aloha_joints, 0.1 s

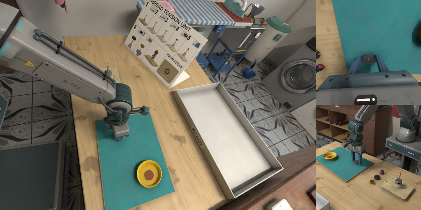R joints 2 37 -2 97 1 46 -11, 596 -35 31, 0 -1 -100, 12 -99 1, 46. Torso joints 436. Camera 562 -274 598, 32 50 -81, 94 -24 23
[0.032, 0.639, -0.043, 1.693, 0.025, 0.806, -0.201, 0.42, 0.436]

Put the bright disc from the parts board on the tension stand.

[0.032, 0.639, -0.043, 1.693, 0.025, 0.806, -0.201, 0.26, 0.436]
